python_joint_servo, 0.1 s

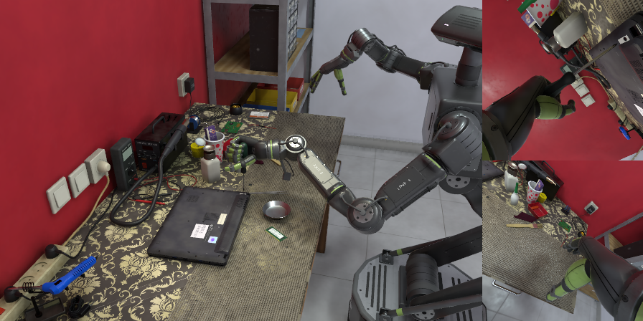R joints 79 56 -50 125 68 -101 58, 439 -226 219, 0 0 -100, 100 0 0, 96, tips 15 -12 123, 21 106 124, 4 106 125, -13 107 122, -28 104 102. L joints 45 28 -39 92 -20 -57 -29, 685 280 166, 63 77 -6, -77 63 5, 0, tips 34 -44 120, 21 -42 65, 6 -40 65, -10 -37 60, -23 -37 56. Torso joints 290. Camera 285 1382 880, 26 -82 -52, -96 -29 -2
right.servo_j([1.377, 0.985, -0.881, 2.187, 1.189, -1.766, 1.007])
right.gripper.move(0.096)
right.move_thumb(0.015, -0.012, 0.123)
right.move_index(0.021, 0.106, 0.124)
right.move_middle(0.004, 0.106, 0.125)
right.move_ring(-0.013, 0.107, 0.122)
right.move_little(-0.028, 0.104, 0.102)
left.servo_j([0.789, 0.487, -0.687, 1.607, -0.348, -0.998, -0.512])
left.gripper.move(0.000)
left.move_thumb(0.034, -0.044, 0.120)
left.move_index(0.021, -0.042, 0.065)
left.move_middle(0.006, -0.040, 0.065)
left.move_ring(-0.010, -0.037, 0.060)
left.move_little(-0.023, -0.037, 0.056)
torso.move(0.290)

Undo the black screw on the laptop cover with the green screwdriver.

right.servo_j([1.377, 0.985, -0.882, 2.185, 1.187, -1.766, 1.006])
left.servo_j([0.855, 0.701, -0.792, 1.592, 0.083, -0.550, -0.647])
left.move_index(0.021, -0.043, 0.063)
left.move_middle(0.004, -0.040, 0.064)
left.move_ring(-0.011, -0.039, 0.057)
left.move_little(-0.021, -0.038, 0.055)
